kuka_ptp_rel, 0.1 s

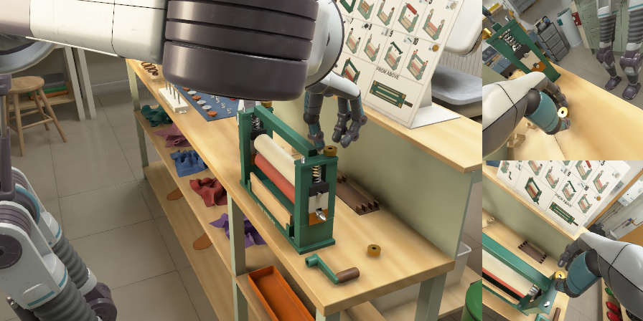R joints 107 68 -114 130 44 -58 72, 565 -251 248, 0 0 -100, 100 10 0, 28, tips 24 34 152, 33 82 153, 8 83 153. L joints 70 50 -89 89 111 -59 -85, 571 203 17, 0 0 -100, 33 94 0, 24, tips 22 -36 154, 34 -80 155, 9 -80 155. Torso joints 560. Base. Camera 77 -1001 672, 32 82 -47, 92 -38 -4

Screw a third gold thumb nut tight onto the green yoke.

R: PTP_REL {A1 0.82, A2 0.55, A3 -0.33, A4 -2.87, A5 4.63, A6 4.63, A7 -9.31}
R: GRIP(42.0)
L: PTP_REL {A1 0.03, A2 -0.12, A3 -0.01, A4 -0.13, A5 0.00, A6 -0.05, A7 0.03}
L: GRIP(16.8)
L: SET_thumb({thumb_x 0.0, thumb_y -1.3, thumb_z -0.3})
L: SET_index({index_x 0.0, index_y 1.2, index_z -0.3})
